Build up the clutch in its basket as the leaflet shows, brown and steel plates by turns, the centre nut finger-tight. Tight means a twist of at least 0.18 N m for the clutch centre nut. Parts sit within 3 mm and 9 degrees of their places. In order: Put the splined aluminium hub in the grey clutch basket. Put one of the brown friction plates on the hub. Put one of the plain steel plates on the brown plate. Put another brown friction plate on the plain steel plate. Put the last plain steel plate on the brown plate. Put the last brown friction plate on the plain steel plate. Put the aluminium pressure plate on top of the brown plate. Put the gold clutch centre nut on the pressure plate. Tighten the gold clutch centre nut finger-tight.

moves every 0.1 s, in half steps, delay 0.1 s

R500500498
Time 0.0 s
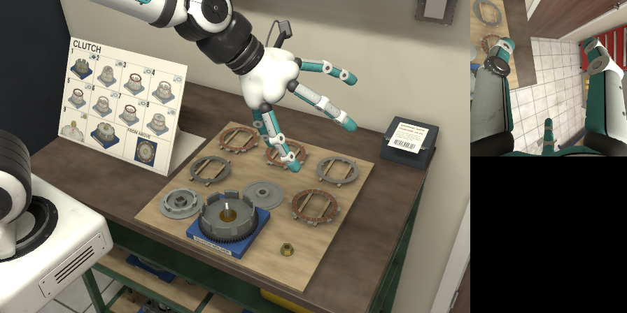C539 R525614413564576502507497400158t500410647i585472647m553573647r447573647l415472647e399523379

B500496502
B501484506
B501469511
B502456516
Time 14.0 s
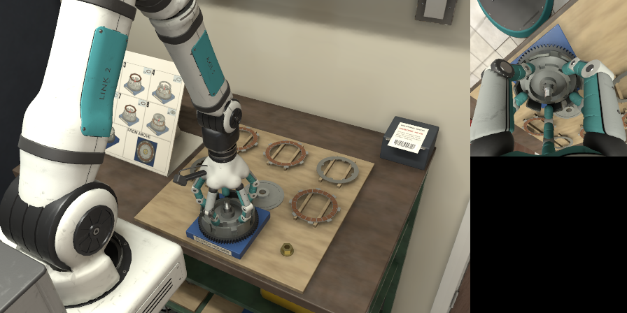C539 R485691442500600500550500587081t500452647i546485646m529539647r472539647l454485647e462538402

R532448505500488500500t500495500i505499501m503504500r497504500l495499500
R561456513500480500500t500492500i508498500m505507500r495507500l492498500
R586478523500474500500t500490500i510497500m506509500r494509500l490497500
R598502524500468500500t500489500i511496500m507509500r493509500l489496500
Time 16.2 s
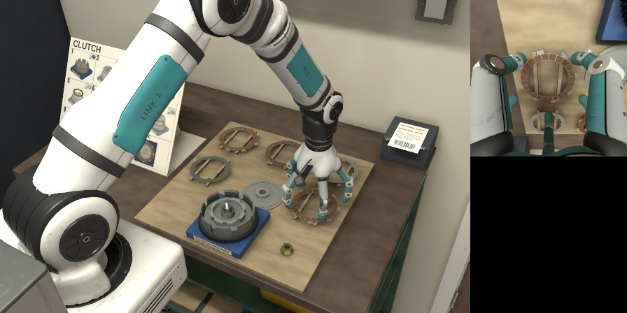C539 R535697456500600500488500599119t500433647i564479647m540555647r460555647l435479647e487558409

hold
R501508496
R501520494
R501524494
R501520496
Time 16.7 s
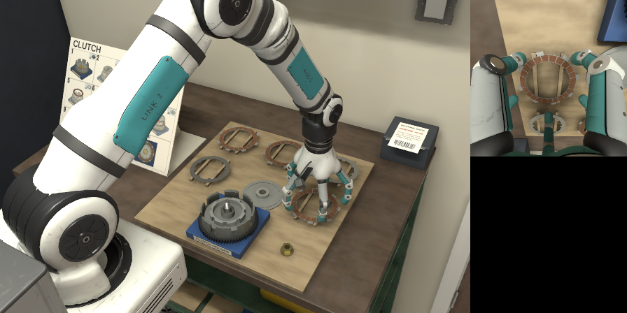C539 R536700456500600500488500599119t500433647i564479647m540555647r460555647l435479647e488559410

R498512498
R498506500
hold
R500500498
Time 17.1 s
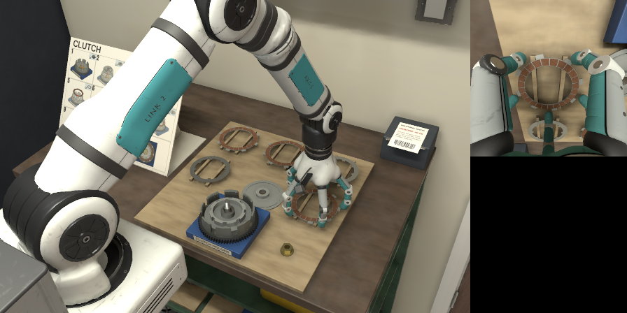C539 R536703456500600500488500599119t500433647i564479647m540555647r460555647l435479647e489561411

Rt500502500i499500500l501500500
Rt500506500i496501500m498497500r502497500l504501500
Rt500509500i493502500m496494500r504494500l508503500
Rt500510500i490503500m494492500r506492500l510503500
Rt500507500i501500500m494491500r506491500l498500500
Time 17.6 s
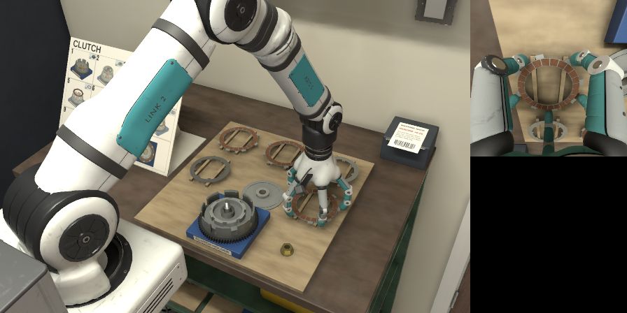C539 R536703456500600500488500599111t500438647i562480647m538552647r462552647l438480647e489561411

Rt500493500m493491500r506491500
Rt500501499i489504499m494492499r506492499l512504499
Rt500505499i484505498m493492498r506491498l517505498
R499502496500502500500t500509499i484505498m494493498r506493498l517505498
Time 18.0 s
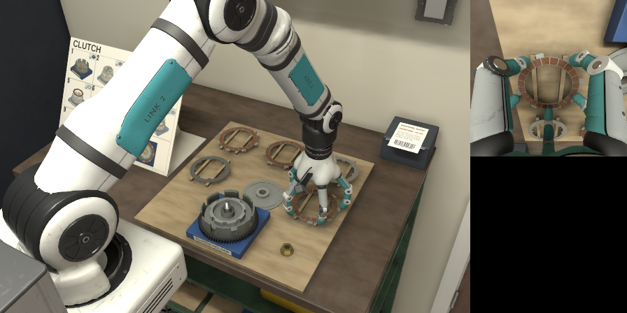C539 R536703456500600501488499599096t500439647i559481647m532543647r468543647l440481647e489561411

Ri484505498m494492498r507492498l516505498
R499502496500500500500t500504499i483506498m493491498r507491498l517506498
Rt500505500i481506498m492490498r508490498l518506498
R498502498i480507498m491488498r509489498l520506498
R498500498t500507499i479507497m490487497r510487497l521507497
R498488498i477507497m490486497r511486497l523507497
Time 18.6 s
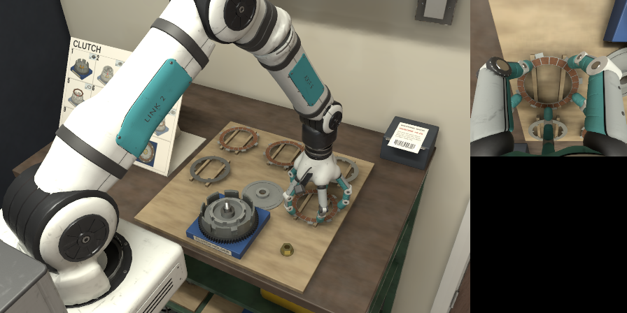C539 R536703456500600500489500599091t500446646i558481647m531543646r468542646l442481647e489561411

R498470498t500509498i476508496m489485496r512485496l524508496
R496444497500502500500i475508496m488484496r512484496l525508496
R489426494500504500500t500511498i473509495m487483495r513483495l527509495
R465422489500508500500
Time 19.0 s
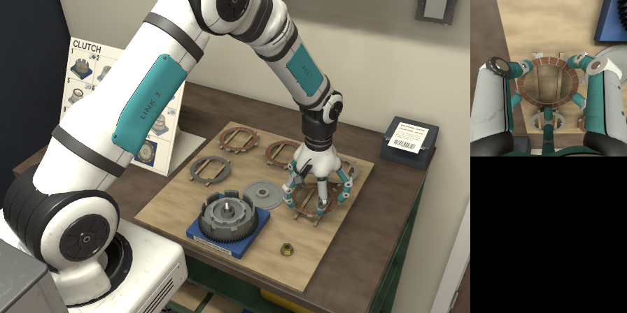C539 R535695456500600500490500599090t500446646i558481647m531543647r468542646l442481647e487557409

R438430483500510500500
R416452478500510500500
R405476474500512502500
R399490473500514502500
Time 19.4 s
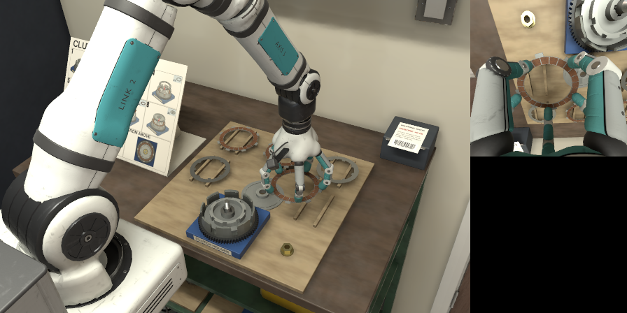C539 R523683452500600501496499600090t500446646i558481647m531543647r468542646l442481647e476544402

R399492473500514500500
R399490471500512500500
R401492471500512502500
R409504473500510502500
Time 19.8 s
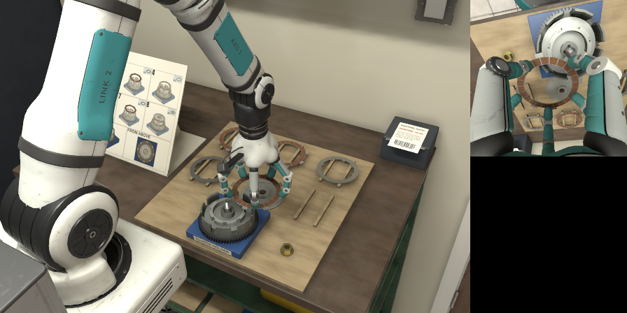C539 R501681447501600501506499600090t500446646i558481647m531543647r468542646l442481647e465536398

R423520477500508502500
R452532485500506502500
R481538493
R496526497
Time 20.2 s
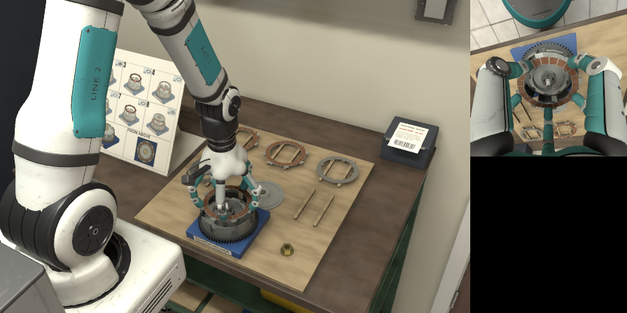C539 R484686442500600500513500599090t500446646i558481647m531543647r468542646l442481647e459534397

hold
R501498496500500500500
hold
hold
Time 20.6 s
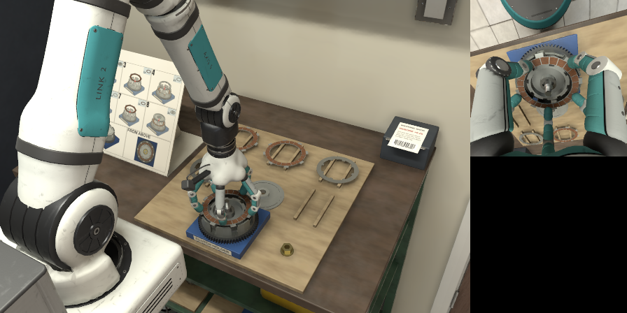C539 R484688442500600500513500599090t500446646i558481647m531543647r468542646l442481647e460536400

hold
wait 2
R502498498
hold
hold
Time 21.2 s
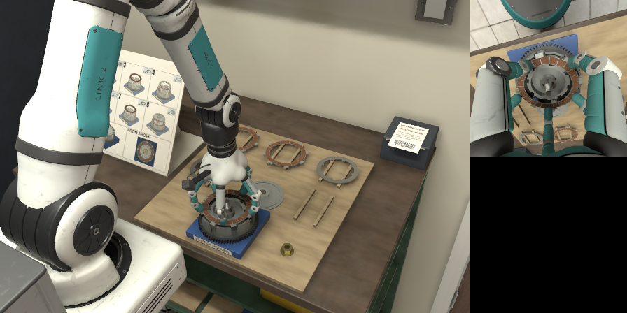C539 R485688442500600500513500599090t500446646i558481647m531543647r468542646l442481647e460536400

hold
R500502498
R500504500500498500500
R500504500
R500504498
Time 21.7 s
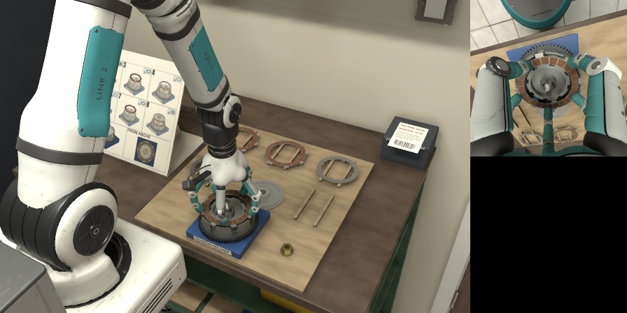C539 R485689443500600500512500599090t500446646i558481647m531543647r468542646l442481647e460536401

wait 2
Rt500509499i476508496m489485496r512485496l524508496
Rt500502500i486505499m495494499r505494499l514505499
Rt500494500i498501500m503504500r497505500l502501500
Rt500491500i502500500m506508500r495509500l498500500
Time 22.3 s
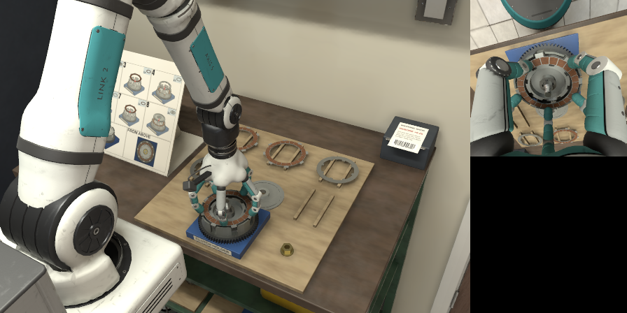C539 R485689443500600500512500599091t500446646i558481647m531543647r468542646l442481647e461537401

Rt500490500i503499500m507509500r494510500
Rt500495500m505507500l497499500
Rm505507500r494508500l499499500
Rm506507500r494508500
